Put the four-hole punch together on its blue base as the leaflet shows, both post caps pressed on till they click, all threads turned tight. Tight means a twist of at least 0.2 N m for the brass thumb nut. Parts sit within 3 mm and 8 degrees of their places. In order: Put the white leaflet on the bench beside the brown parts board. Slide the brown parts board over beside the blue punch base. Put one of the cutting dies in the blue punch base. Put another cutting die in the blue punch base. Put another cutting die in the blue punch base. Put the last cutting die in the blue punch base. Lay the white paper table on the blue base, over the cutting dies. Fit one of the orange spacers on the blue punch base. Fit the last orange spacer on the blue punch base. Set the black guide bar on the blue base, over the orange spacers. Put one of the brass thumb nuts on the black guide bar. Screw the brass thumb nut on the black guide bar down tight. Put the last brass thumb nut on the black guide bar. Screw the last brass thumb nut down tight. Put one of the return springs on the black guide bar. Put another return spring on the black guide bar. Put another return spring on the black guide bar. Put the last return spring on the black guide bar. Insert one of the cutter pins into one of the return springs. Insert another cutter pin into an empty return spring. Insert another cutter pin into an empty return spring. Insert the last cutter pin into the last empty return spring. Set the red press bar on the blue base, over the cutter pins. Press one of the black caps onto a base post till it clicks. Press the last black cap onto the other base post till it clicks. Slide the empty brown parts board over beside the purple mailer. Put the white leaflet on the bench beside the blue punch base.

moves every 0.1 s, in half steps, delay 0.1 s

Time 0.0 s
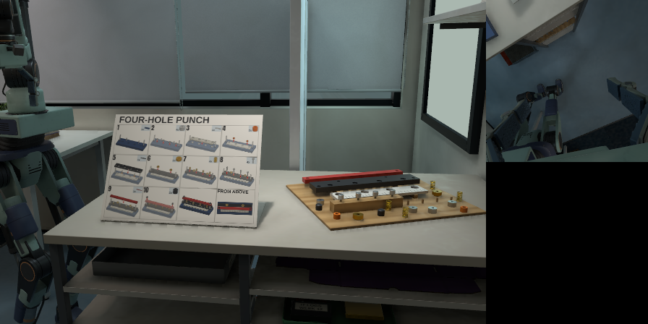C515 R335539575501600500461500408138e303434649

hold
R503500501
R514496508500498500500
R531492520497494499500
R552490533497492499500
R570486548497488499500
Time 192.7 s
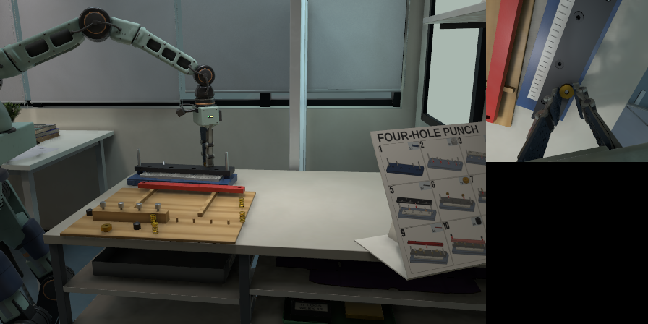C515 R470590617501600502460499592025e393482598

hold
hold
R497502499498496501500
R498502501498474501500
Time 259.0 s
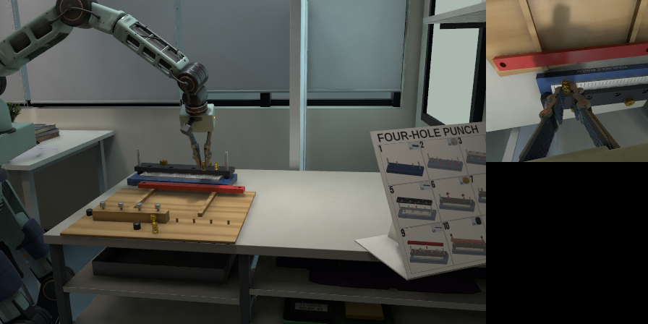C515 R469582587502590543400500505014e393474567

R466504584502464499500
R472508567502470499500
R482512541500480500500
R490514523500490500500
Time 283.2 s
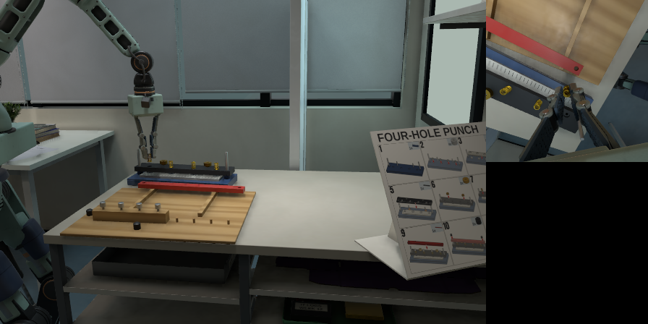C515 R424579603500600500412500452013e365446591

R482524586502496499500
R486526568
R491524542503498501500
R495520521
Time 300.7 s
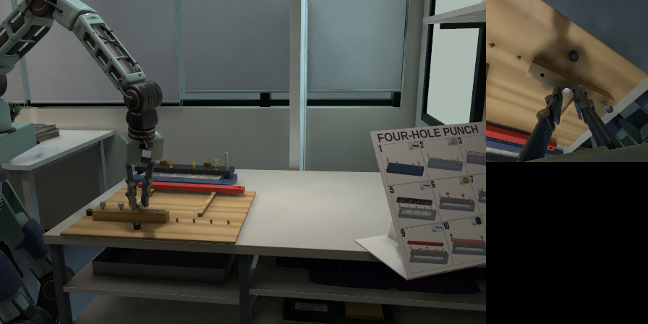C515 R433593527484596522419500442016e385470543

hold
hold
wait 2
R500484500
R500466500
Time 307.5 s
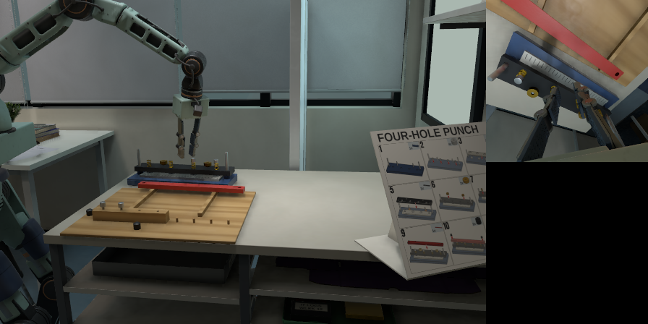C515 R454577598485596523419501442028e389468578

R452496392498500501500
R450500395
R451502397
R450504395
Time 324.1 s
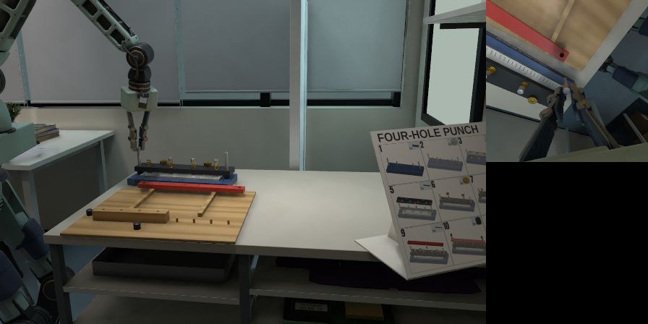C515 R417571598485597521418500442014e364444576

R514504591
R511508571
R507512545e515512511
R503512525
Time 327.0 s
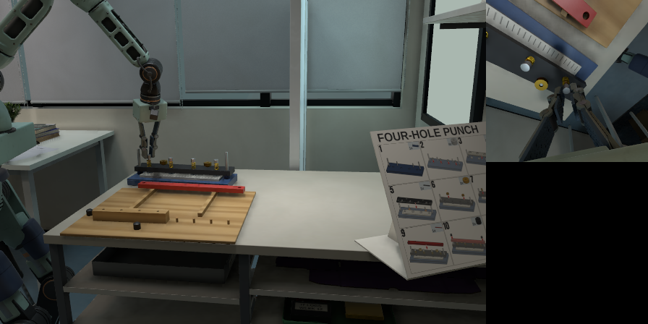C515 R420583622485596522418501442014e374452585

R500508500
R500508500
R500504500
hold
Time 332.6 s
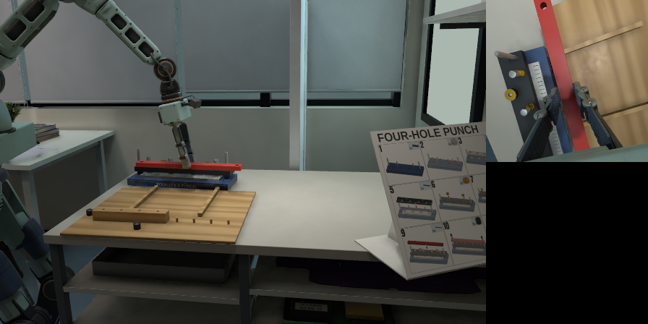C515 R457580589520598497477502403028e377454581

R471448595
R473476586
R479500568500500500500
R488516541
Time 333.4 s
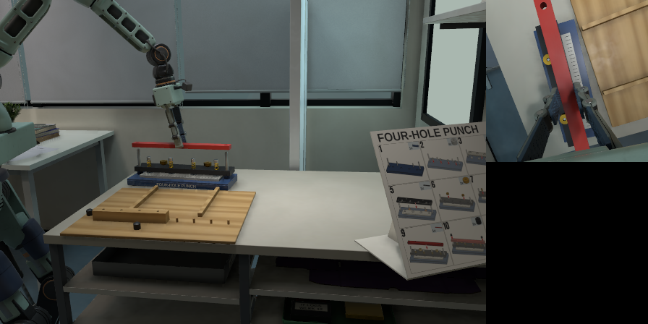C515 R448572614520598496476501403028e370450593

R498498501
hold
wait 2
R500502500500502500500
R500506500
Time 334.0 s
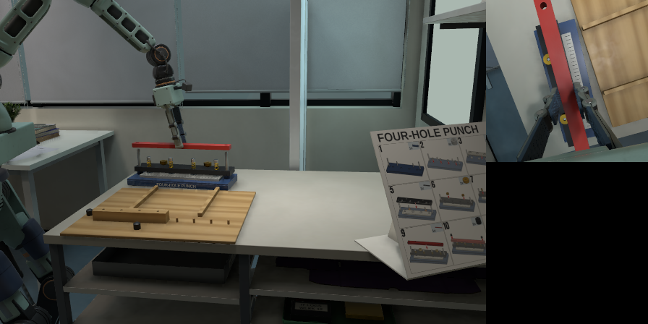C515 R448573614520598496476501403028e370450593

R500506500
R500504500
R500504500
R500506500
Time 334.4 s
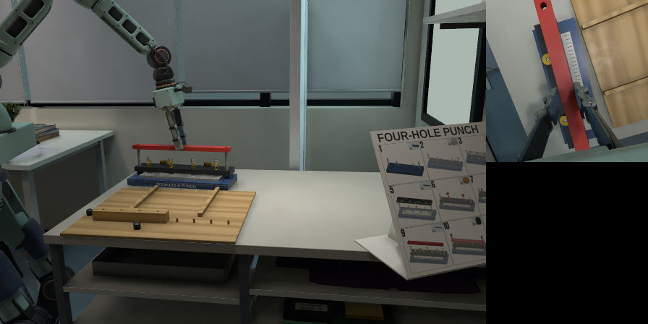C515 R448575614520598496475501403028e370451593

R500508500
R498508501
R498504501
hold
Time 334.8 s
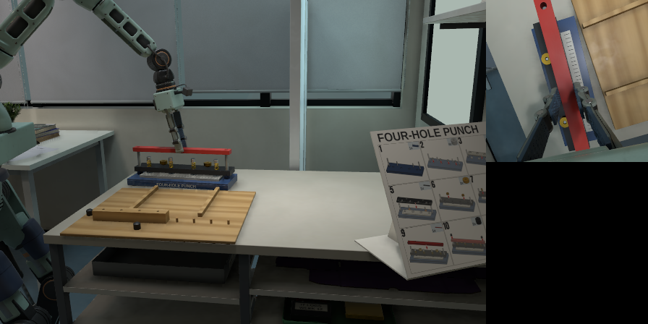C515 R448577614520598496475501403028e371452594

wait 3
R499506498
R499514498e509508496
R500518500e512510498
R500516500
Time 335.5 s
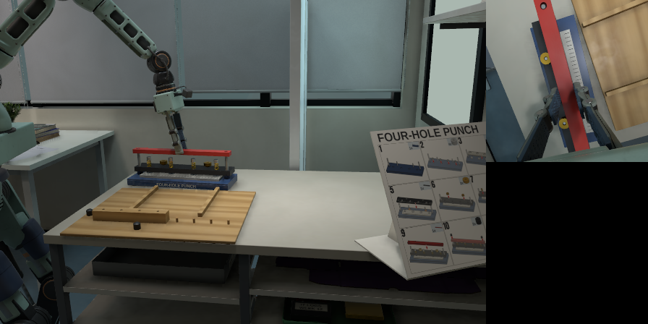C515 R448578614520598496475501403028e372453594

R500510500
R499504498
R500500500
hold
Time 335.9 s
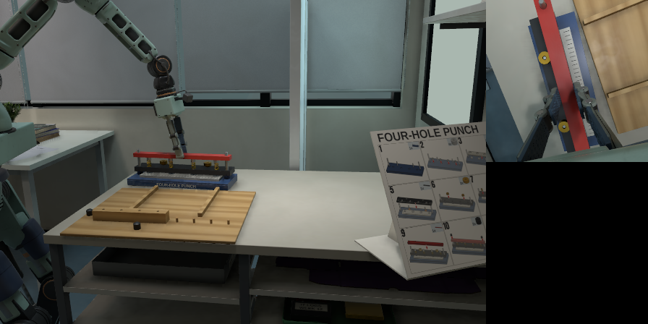C515 R448581614520598496475501403028e374454594

hold
hold
hold
R500500500500500500513
hold
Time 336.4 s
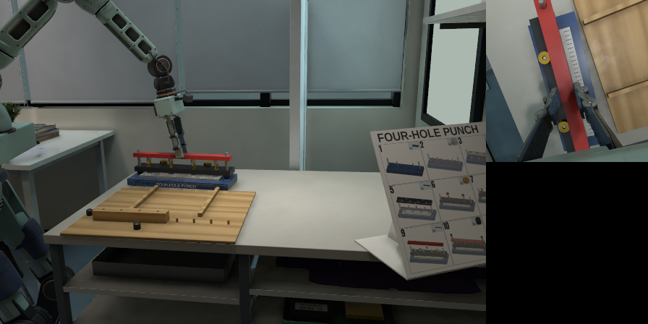C515 R449581614520598496475501403028e374454594

hold
hold
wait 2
R499486498
R498468494
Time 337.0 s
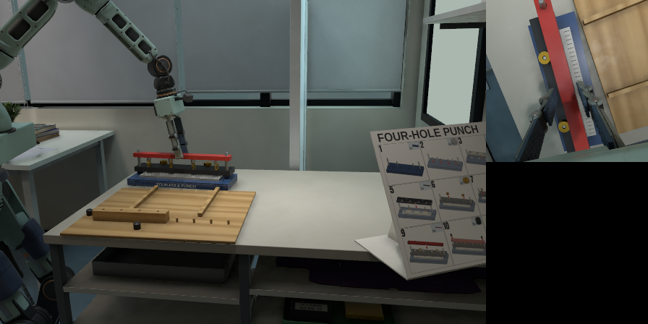C515 R448581614520598496475501403041e374454594

R496456474501502502500
R495456448500506506500
R491466417502508512500
R489480395505508513490
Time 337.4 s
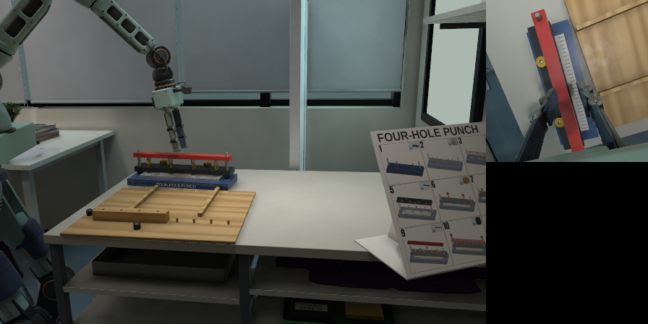C515 R448574610519598496474501403041e370450590

R487492383506510515500
R487502383506510515500
R487508383504510516500
R485514384504510516500
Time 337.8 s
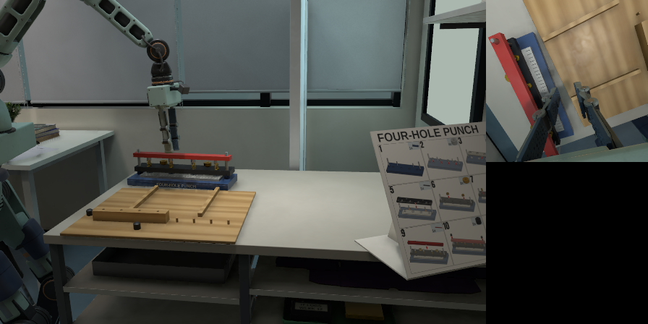C515 R446570587509600498467501406031e371448576

R485518385506510515500
R487520383505510513500
R485524384505510513500
R483526384506510515500
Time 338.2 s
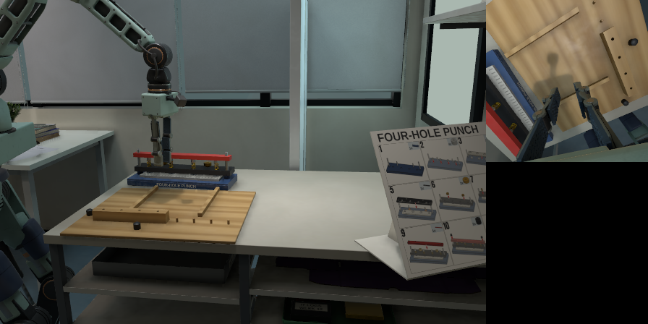C515 R443574559497600503460501409031e375452563

R485530385506510515500
R484534388507510512500
R482538389507510512500
R482542393506508510500
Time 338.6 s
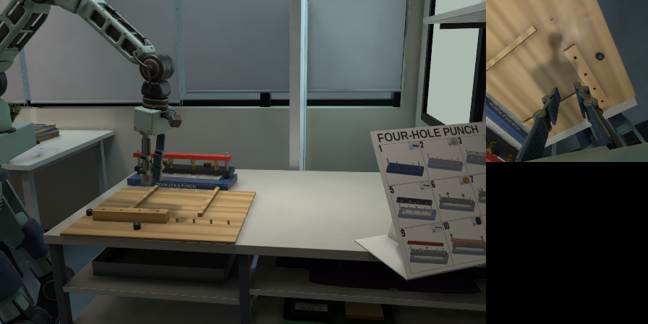C515 R440580534486599509453501412031e381462549

R486542413504508509500
R486542432503506507500
R489534461501504504500
R493524481501502502500
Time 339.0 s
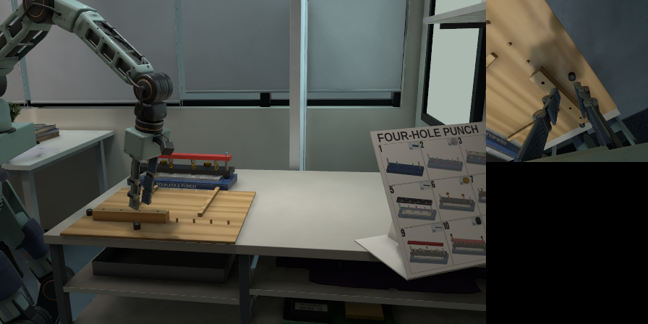C515 R437588516480597514448501415031e385474537

R498512494
hold
hold
hold
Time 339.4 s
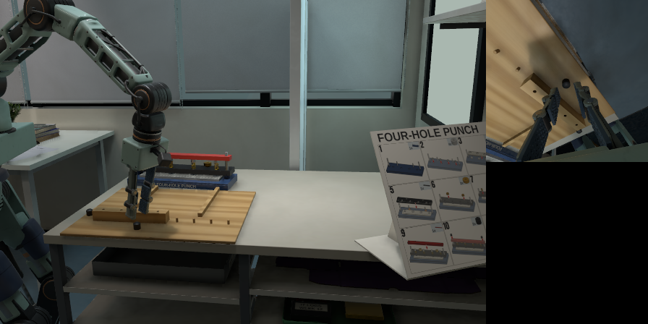C515 R436593512479596515447501416031e386477535

hold
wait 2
R498506501
R496516501
R495526504500498500500
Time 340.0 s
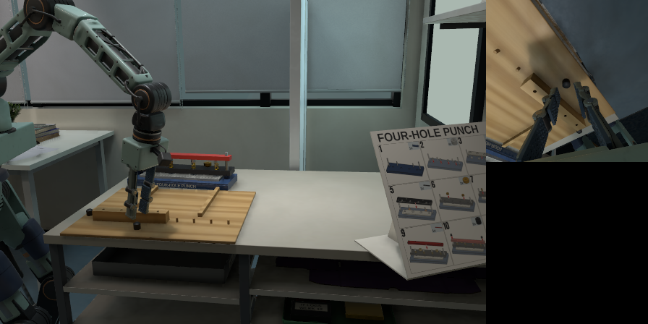C515 R436593512479597515447501415031e386477535

R493532505
R493530505
R495524504
R497516503
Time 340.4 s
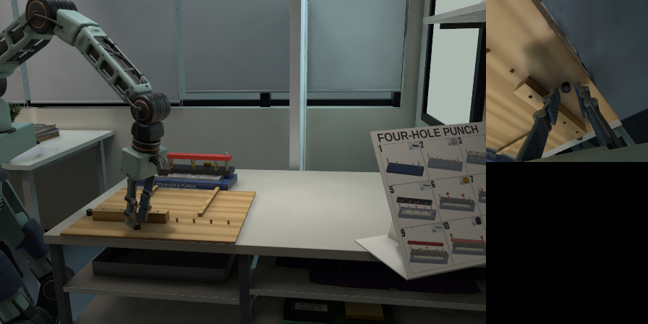C515 R434600513479597515447501415031e387480535

R498508501
R498504501
hold
hold
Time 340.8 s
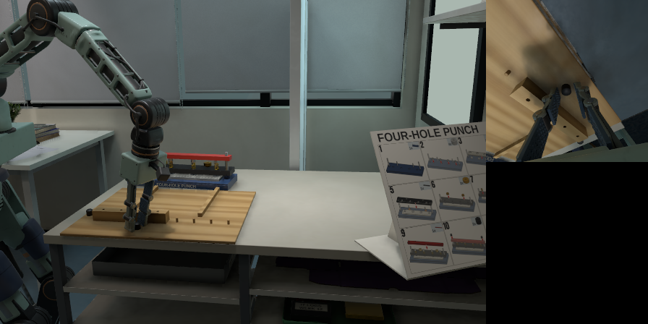C515 R434602513479597515447501415031e388480535

R500500500500500500469
hold
hold
hold
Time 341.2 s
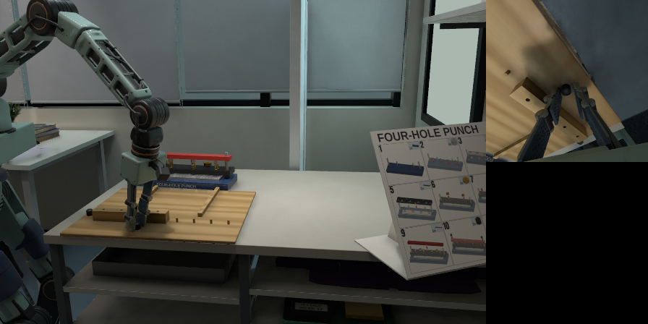C515 R434602513479597514447501415020e388480535

R500500500
hold
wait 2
R500484500
R500468500
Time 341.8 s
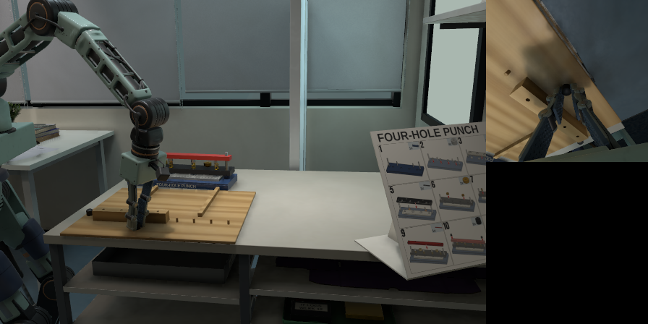C515 R434602513479597515447501415017e388480535

R501454504500502500500
R507450512501504502500
R523452536501512502500
R539456562500520500500
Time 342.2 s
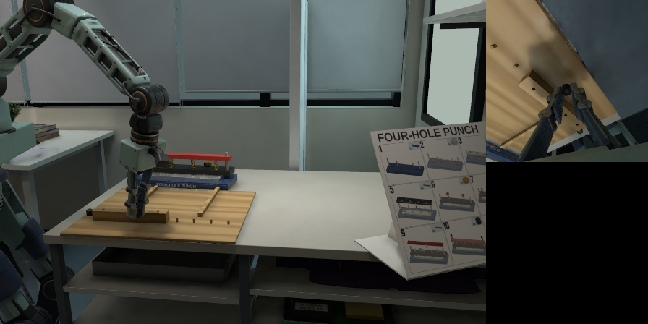C515 R434593514479597515446501416017e386475537

R549460582500526500500
R554464588500530500500
R556470594501532502500
R556474594501532502500
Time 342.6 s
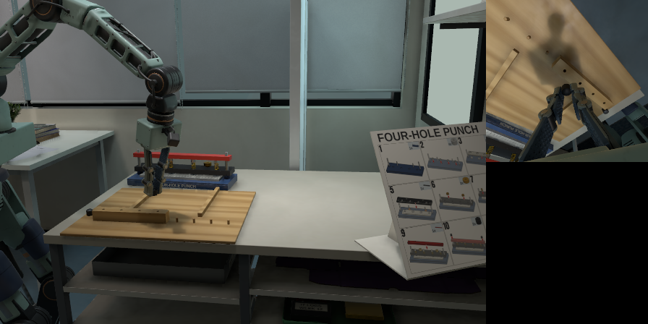C515 R444584531482597518431501427017e387471545

R557474596500532500500
R557476598501532497500
R557478598501532497500
R557480598502532499500
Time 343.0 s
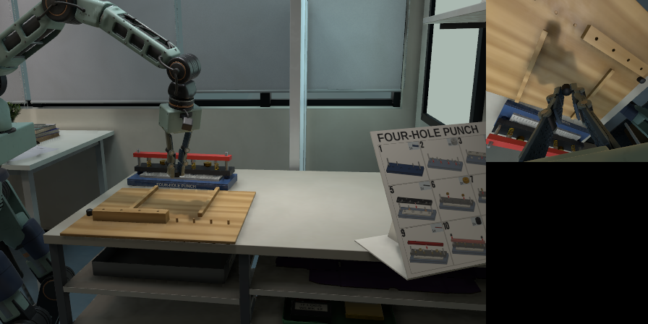C515 R454579549485596522418500443017e390472555

R557480596500532500500
R557482598500532500500
R558484600502532499500
R559486597501532497500
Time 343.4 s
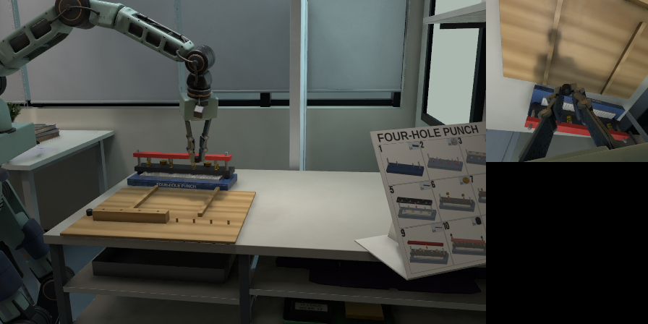C515 R468574573491596525405500467017e393475566

R559488597501534497500
R553492593499532498500
R546498581500526500500
R540502564502522499500
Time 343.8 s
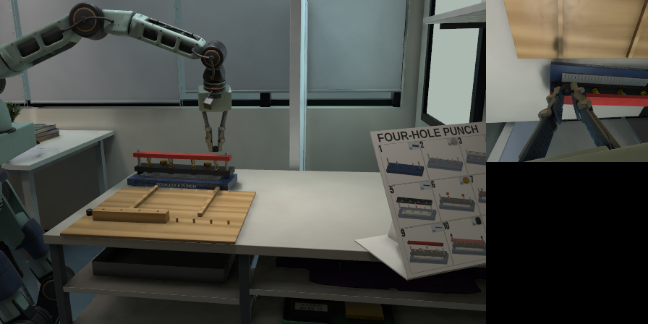C515 R480571594497596527400499491017e397482576

R527508541501516497500
R514510525501508497500
R506506510
hold
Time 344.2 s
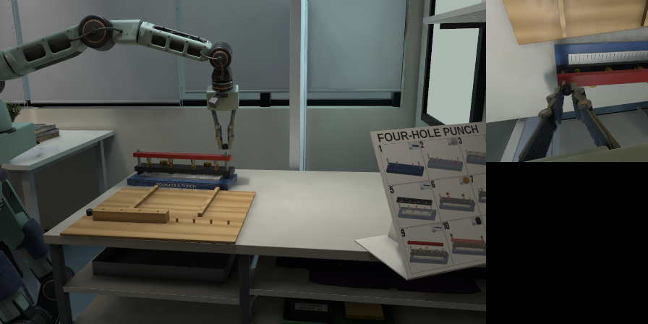C515 R486572604500596527400500503017e400489581

hold
hold
hold
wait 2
R502504499
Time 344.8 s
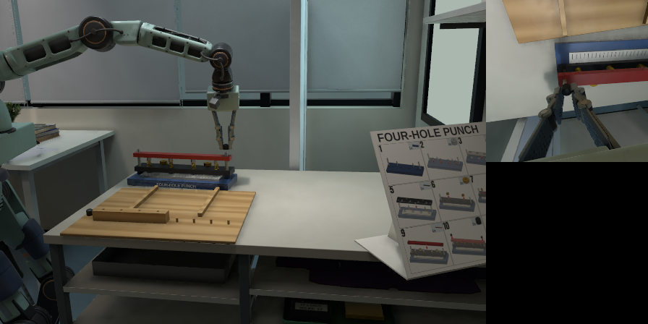C515 R486573604501596527400500503017e400489581

R502506499
R502506499
R500504500
R500506500
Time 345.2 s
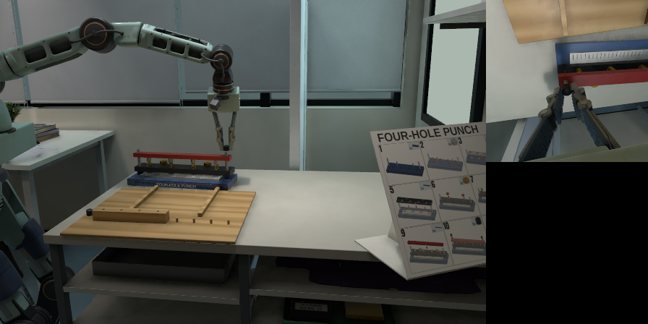C515 R487574604501596527400500503017e400490581

R500508500
hold
R500502500
hold
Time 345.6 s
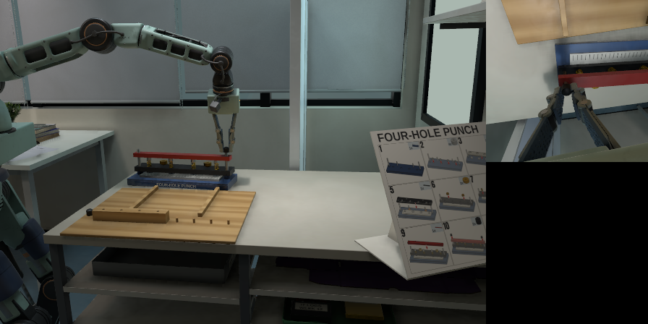C515 R487575604501596527400500503017e400491581

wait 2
R500504500
R500510500
R500514500
R500514500
R500512500
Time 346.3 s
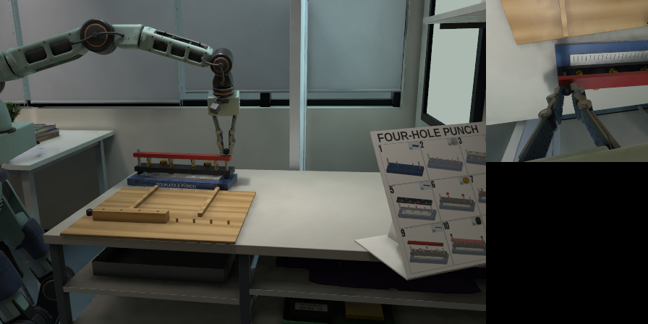C515 R487577604501596527400500503017e400491581

R500514500
hold
hold
R501506502
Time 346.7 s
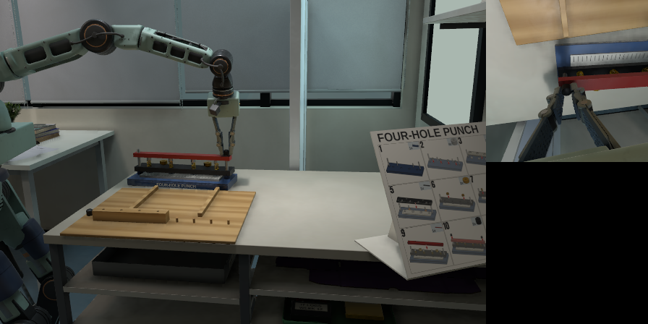C515 R487577604501596528400500503017e401492581

R501500502
R501496502
R501490502
hold
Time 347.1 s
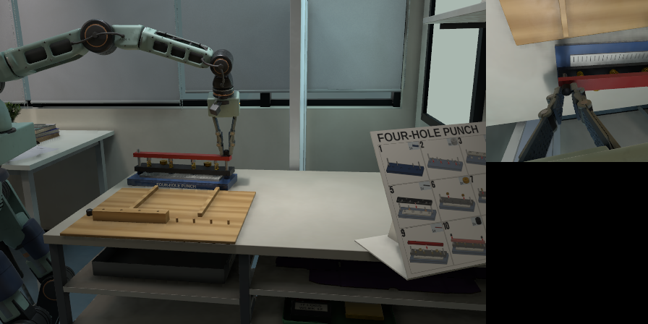C515 R487577604501596527400500503017e400491581

hold
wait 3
R500488500500500500514
hold
hold
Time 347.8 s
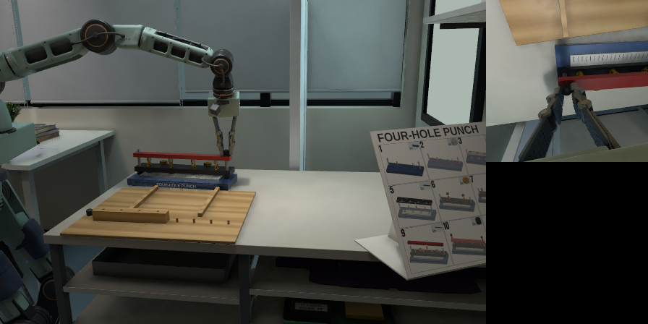C515 R487576604501596527400500503020e400491581

hold
R500504500
hold
hold
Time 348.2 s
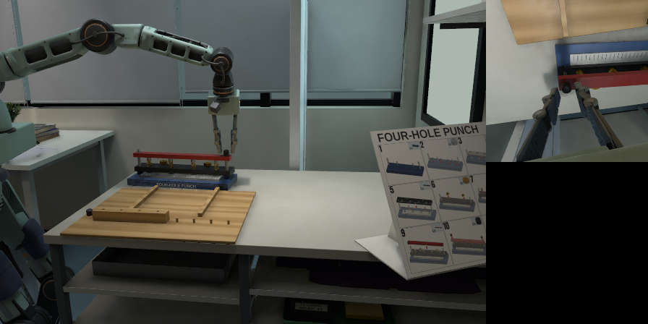C515 R487576604501596527400500503031e400491581

R500488496
R496476491
R481474478500498500500
R460482464500496500500
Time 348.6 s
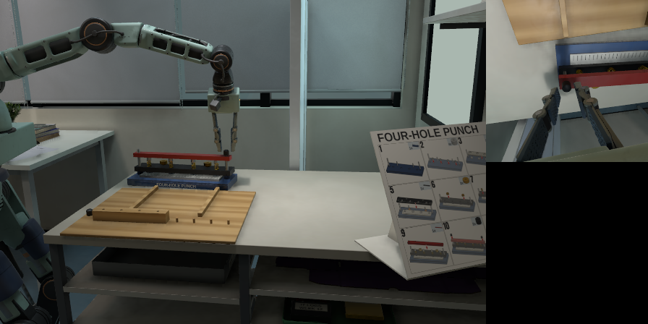C515 R486573604501596527400500503031e400490581

R438490447500492500500
R420498437500490500500
R409504432500488500500
R408508431499488503500
